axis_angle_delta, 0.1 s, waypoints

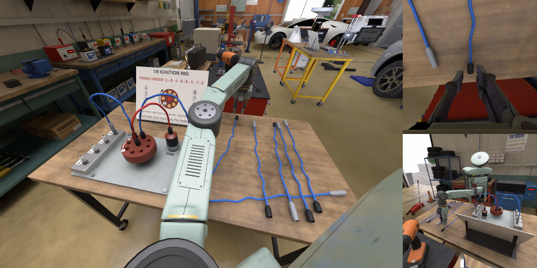R 721 -549 940, 14 -14 -98, 73 68 0, 28. Base. Head -29 41. Camera 230 -40 1351, 66 -36 -66, -48 -88 0

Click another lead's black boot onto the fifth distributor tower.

position: 0.5 0.0 -3.7; rotation: 0.09 0.44 0.89 0.5; gripper: 3.3
base: 0.1 0.0 0.0
head: 0.8 0.1
